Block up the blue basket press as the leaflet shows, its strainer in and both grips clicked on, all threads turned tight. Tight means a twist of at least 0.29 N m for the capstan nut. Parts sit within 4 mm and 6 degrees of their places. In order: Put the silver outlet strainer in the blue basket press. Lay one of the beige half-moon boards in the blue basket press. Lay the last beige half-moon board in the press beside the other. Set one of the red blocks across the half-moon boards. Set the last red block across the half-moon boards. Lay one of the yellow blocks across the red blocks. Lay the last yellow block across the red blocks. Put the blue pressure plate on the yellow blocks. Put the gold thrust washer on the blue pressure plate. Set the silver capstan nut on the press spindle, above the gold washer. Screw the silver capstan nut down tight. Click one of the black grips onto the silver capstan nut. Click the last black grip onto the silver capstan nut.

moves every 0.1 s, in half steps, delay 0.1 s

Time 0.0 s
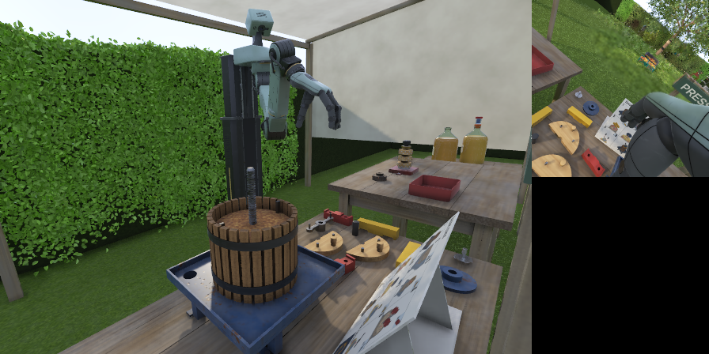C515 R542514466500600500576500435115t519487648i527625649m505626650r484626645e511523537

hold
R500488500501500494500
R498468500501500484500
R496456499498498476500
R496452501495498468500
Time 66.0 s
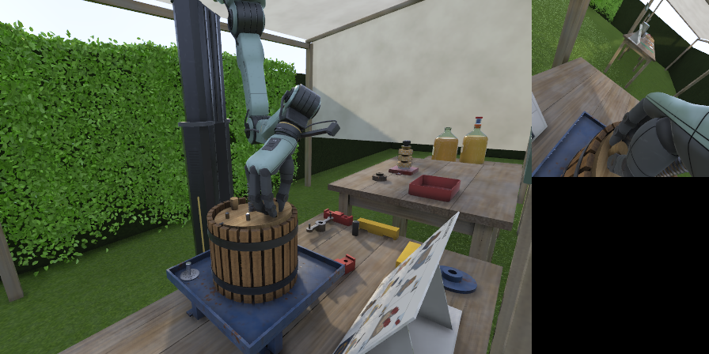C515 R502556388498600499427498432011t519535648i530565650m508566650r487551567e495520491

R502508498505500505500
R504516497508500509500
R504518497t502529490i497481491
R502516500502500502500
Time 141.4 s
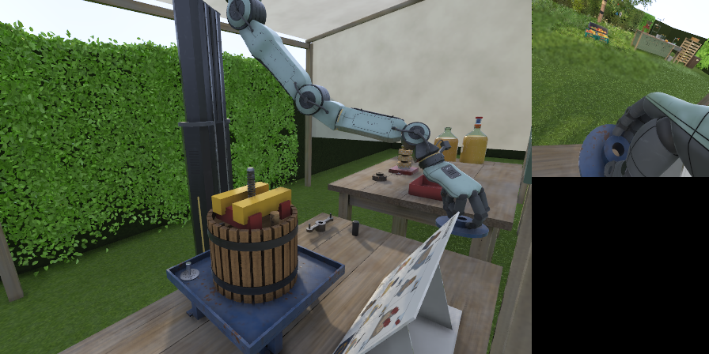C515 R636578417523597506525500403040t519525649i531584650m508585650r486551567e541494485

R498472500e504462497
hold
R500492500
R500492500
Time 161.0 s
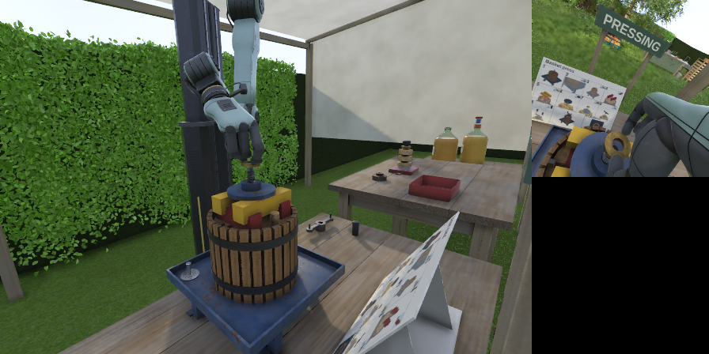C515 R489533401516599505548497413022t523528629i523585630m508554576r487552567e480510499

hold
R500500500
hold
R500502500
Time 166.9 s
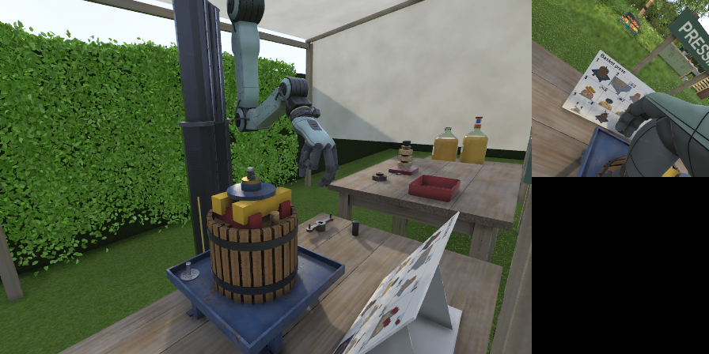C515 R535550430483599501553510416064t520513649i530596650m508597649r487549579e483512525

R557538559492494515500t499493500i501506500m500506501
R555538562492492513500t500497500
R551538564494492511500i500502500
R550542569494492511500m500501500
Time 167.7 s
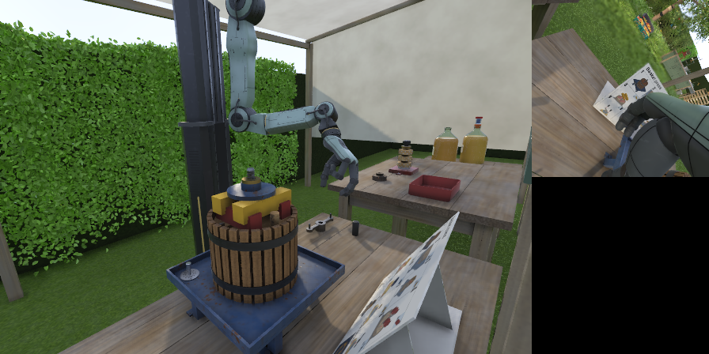C515 R557568459465592486560511420068t519513649i531600650m508600650r487549580e477512523

R527554587497496494500
R521556588497496494500
R515556587499496494500
R509558588499496492500
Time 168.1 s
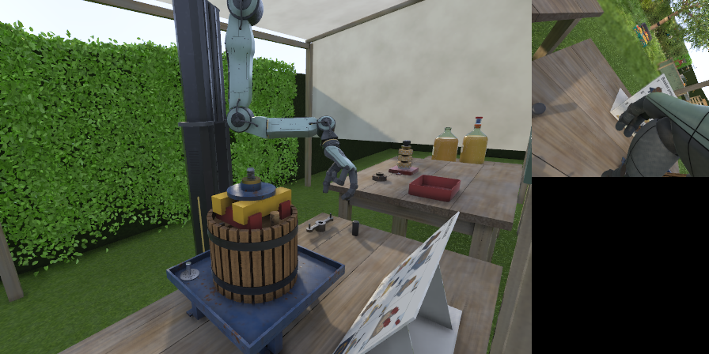C515 R563579478468592480563505422068t519513649i531600650m508600650r487549580e475511521

R502560587499496492500
R496560586501496494500
R492560583
R488558573504498497500
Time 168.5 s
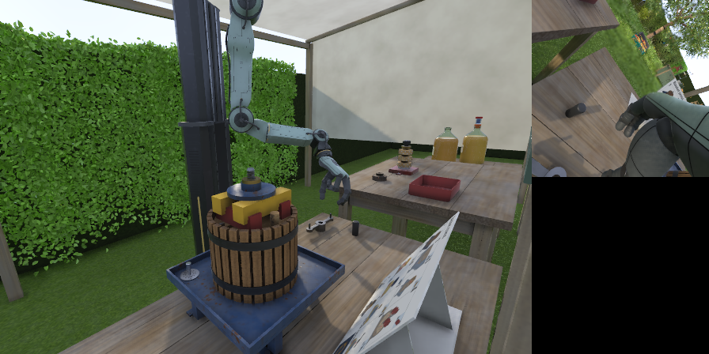C515 R564592497473593476566500425068t519513649i531600650m508600650r487549580e476511518

R487550555
R488538538
R493518519
hold
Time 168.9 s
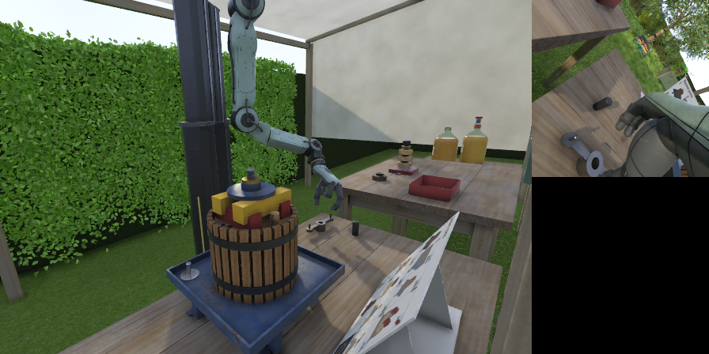C515 R562603510475594476567499425068t519513649i531600650m508600650r487549580e479512517

R500500498
R500502498500500500500
hold
hold
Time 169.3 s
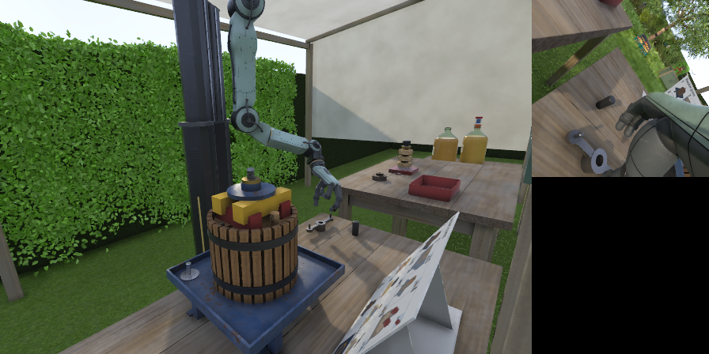C515 R561604511474594477566500425068t519513649i531600650m508600650r487549580e480512517

R495518497
R491540493
R488552490
R490554489
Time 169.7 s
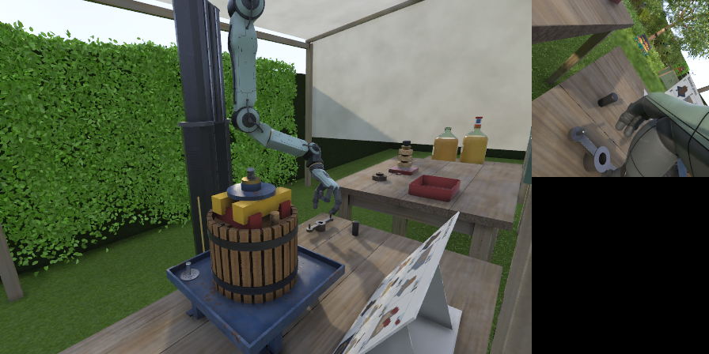C515 R560608510474594477566500425068t519513649i531600650m508600650r487549580e481512518

R490552489
R488548490t500502500i500498500m500498500
R488538492t500505500i500495500m500495500
R493528495t500507500i500497500m500497500r500500499
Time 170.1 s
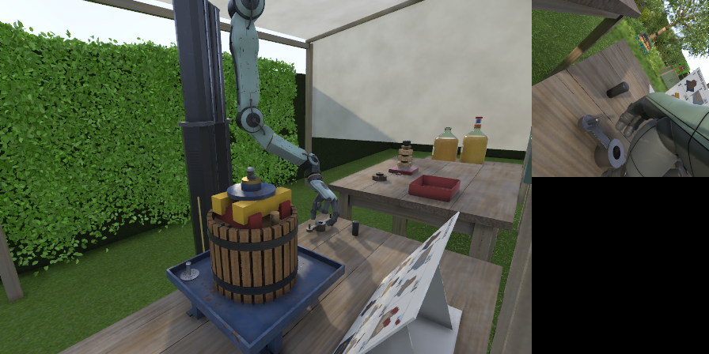C515 R558620507474594477566500425068t519513649i531599650m508600650r487549580e485512519

R495514497t500501500i500499500m500499500r500500499
Rt500499500i500499500m500499500r500499500
Rt500509499i500494500m500494499r500500499
Rt500501500i500499500m500499500r500500501
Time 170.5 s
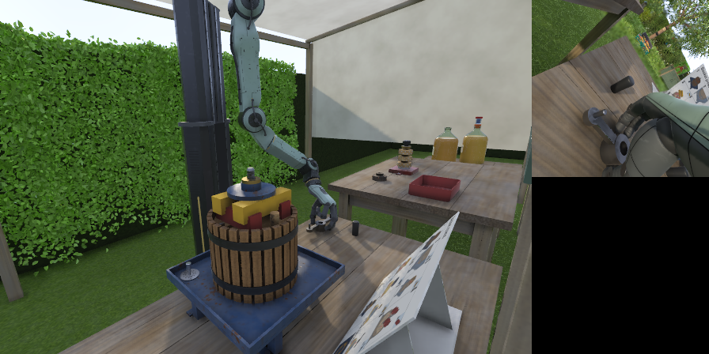C515 R557624507474594477566500425060t520517649i531596650m508596650r487549579e486512520

R500500500t500503500i500497500m500497500
Rt500503500i500495500m500496500r500500501
Rt500504500i500495500m500495500
Rt500504500i500495500m500495500
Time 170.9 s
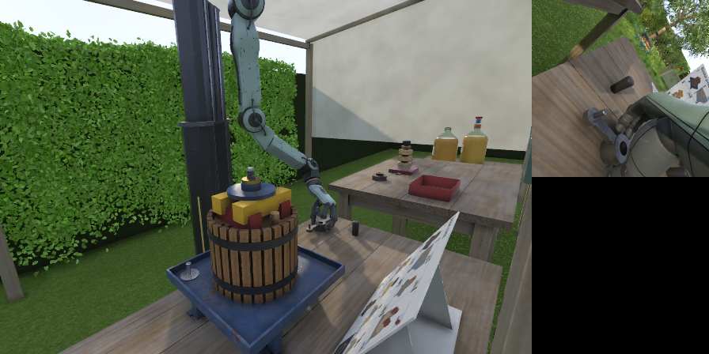C515 R557624507474594477566500425051t520521649i531591650m508592650r487548580e486512520

Rt500504500i500495500m500496500
Rm500495500
Rt500504500i500495500m500495500
Rt500499500i500495500m500496500
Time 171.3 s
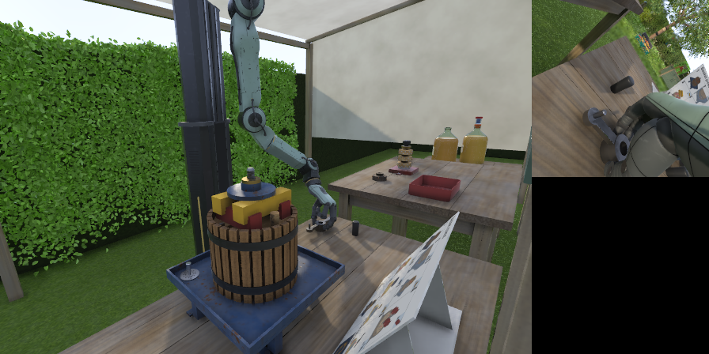C515 R557624507474594477566500425041t520526649i531585650m508586650r487548580e486512520

Rt500504500i500498500m500499500
Rt501515497i499494499m500494498r500500497
Rt502526493i499490497m499490496r500500496
Rt502529492i498488497m499488496
Rt502529492i498486496m499486495r500500496
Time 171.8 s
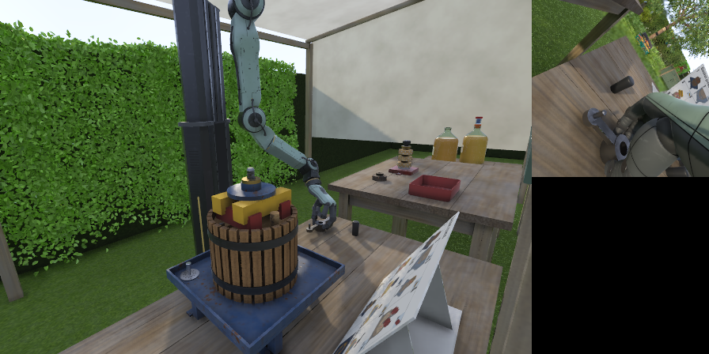C515 R557624507474594477566500425036t520528649i531583650m508583649r487548578e486512520

hold
Rr500500497
Rr500501497
R501496496
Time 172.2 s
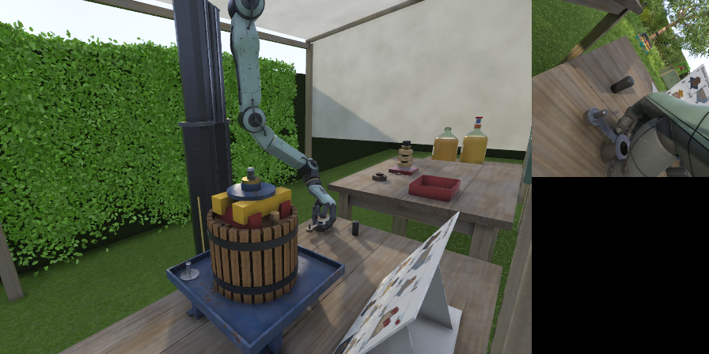C515 R557624507474594477566500425036t519528649i530583650m508583649r487548574e486512520

R505478479r500501497
R507454458
R510432439500502502500r500501497
R510424427
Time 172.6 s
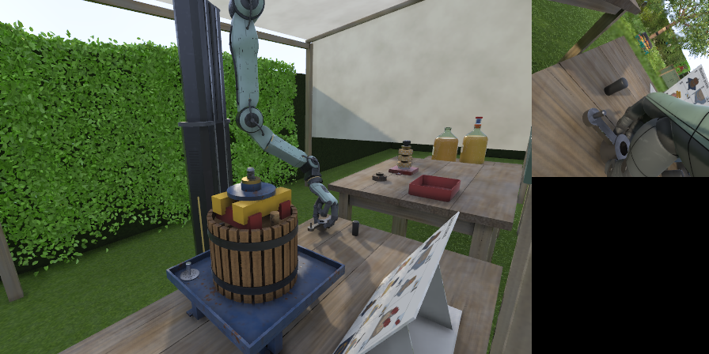C515 R558619502474594477566500425036t520528649i530583650m508583649r487550570e482512519

R511422423500502502500
R509422423500504502500r500501499
R509418423498504502500
R506418424499504504500
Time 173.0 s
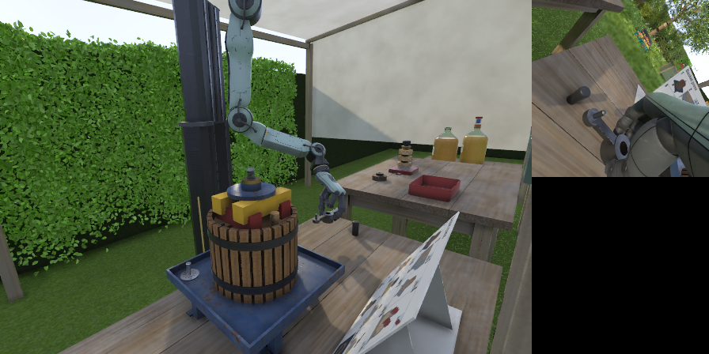C515 R560603486472594480564503424036t520528649i530583650m508583649r487551568e474511520

R502418427501504504500
R498416429501502504500
R494414430501498504500
R491414433503494504500
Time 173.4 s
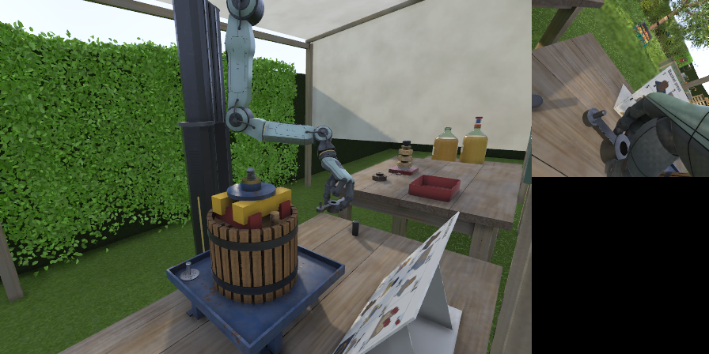C515 R560587471469593482562505422036t520528649i530583650m508583649r486551567e474511523

R483414434502490502500
R477414435500488500500
R469416438500486500500
R462416442502484500500
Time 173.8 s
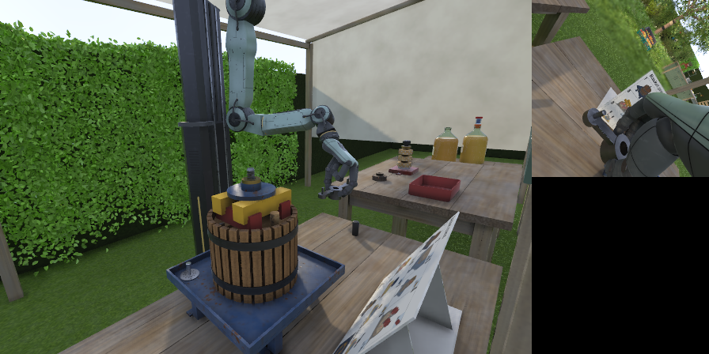C515 R557569456469594483567508426035t520528649i530583650m508583649r486551567e475511525

R454418443502482498500
R448422444500480498500
R445428448498480498500
R441434451498480498500
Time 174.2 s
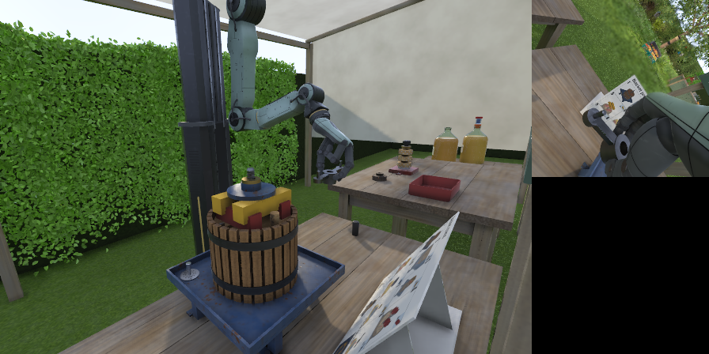C515 R548551443473594481576508435035t520528649i530583650m508583649r486551567e477511528

R437440454497482496500
R436444454497482496500
R434448454498482498500
R432452455498484498500
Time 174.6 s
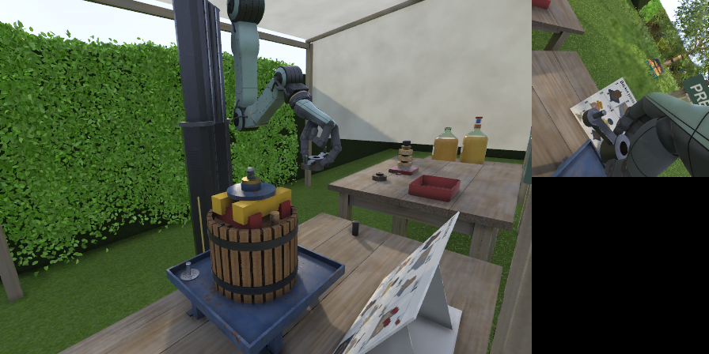C515 R533536430481595475586504449035t520528649i530583650m508583649r486551567e482512527

R428456455496484499500
R421458452496486501500
R416460449498488500500
R412464448498492500500
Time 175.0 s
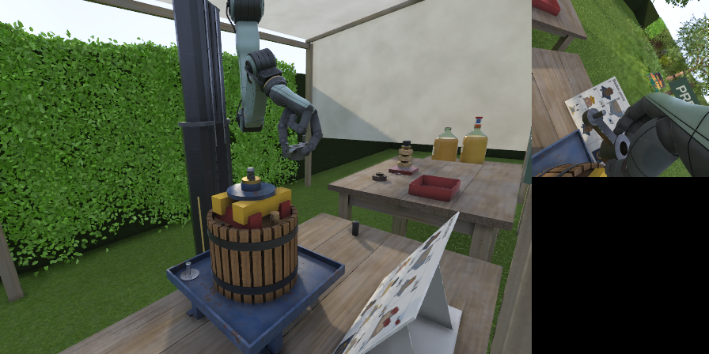C515 R517526420486595471592501460035t520528649i530583650m508583649r486551567e486512519

R412472446496496501500
R414482447
R423494454
R444510467
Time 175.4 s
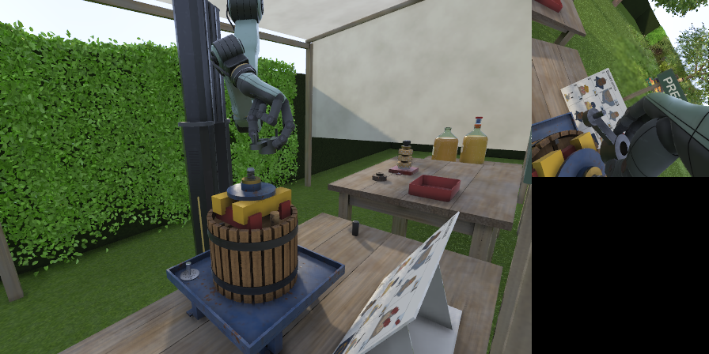C515 R498521408488594468594499465035t519528649i530583650m508583649r486551567e484511505

R468520481
R489512494
hold
hold
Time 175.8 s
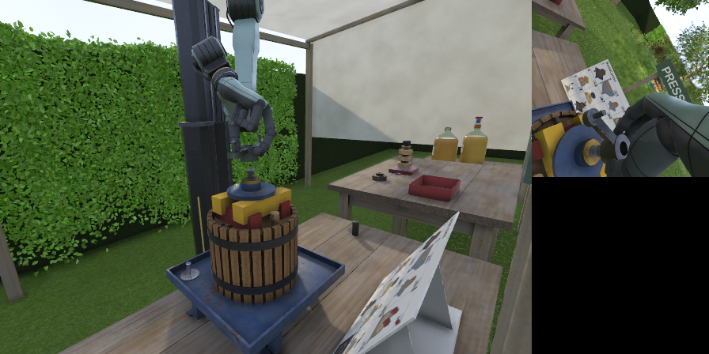C515 R489524402488594468593500464035t520528649i530583650m508583649r486551567e482510500

hold
R500508500
R500520500502498500500
R502520502
